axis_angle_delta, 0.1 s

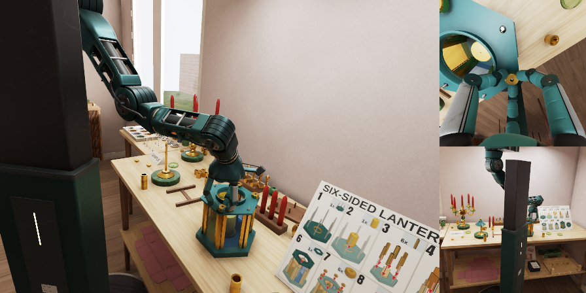R -69 -473 172, 0 1 -100, -90 43 0, 18, tips 0 -19 152, 14 8 151, -15 9 151. Base. Camera -634 -473 544, 94 4 -33, 8 -99 9

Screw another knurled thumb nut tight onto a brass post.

position: 0.1 0.0 0.0; rotation: -0.01 0.00 -1.00 28.5; gripper: 0.4; thumb: 0.0 1.4 -0.7; index: -1.5 -0.9 -0.9; middle: 1.7 -1.1 -1.0
